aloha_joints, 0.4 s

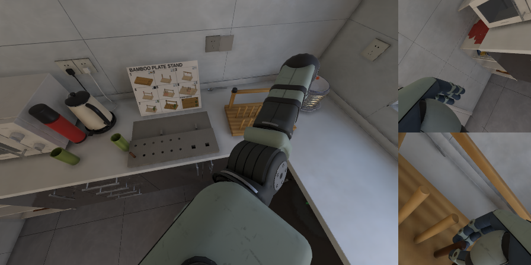R joints 148 67 -77 76 -36 3 -16, 180 -752 893, 0 0 -100, 62 -79 0, 5, tips 12 30 104, 20 49 105, 5 47 104, -9 35 49. L joints 157 -8 -58 120 -31 -10 6, 411 455 1155, 0 0 -100, -82 -58 -1, 81, tips 13 10 103, 18 -89 104, 3 -89 105, -11 -90 102. Torso joints 780. Base. Head -48 56. Camera 100 -55 1501, 37 -41 -83, -74 -67 0
[2.740, -0.139, -1.008, 2.098, -0.539, -0.182, 0.107, 1.00, 0.013, 0.010, 0.103, 0.018, -0.089, 0.104, 0.003, -0.089, 0.105, -0.011, -0.090, 0.102, 2.578, 1.167, -1.342, 1.318, -0.623, 0.044, -0.276, 0.07, 0.012, 0.030, 0.104, 0.020, 0.049, 0.105, 0.005, 0.047, 0.104, -0.009, 0.035, 0.049, 0.780, 0.000, 0.000, 0.000, -0.837, 0.986]

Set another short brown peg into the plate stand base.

[2.740, -0.140, -1.008, 2.098, -0.539, -0.182, 0.107, 1.00, 0.013, 0.010, 0.103, 0.018, -0.089, 0.104, 0.003, -0.089, 0.105, -0.011, -0.090, 0.102, 2.575, 1.174, -1.335, 1.313, -0.619, 0.045, -0.280, 0.00, 0.013, 0.034, 0.103, 0.020, 0.047, 0.104, 0.005, 0.048, 0.104, -0.009, 0.035, 0.050, 0.780, 0.000, 0.000, 0.000, -0.835, 0.986]
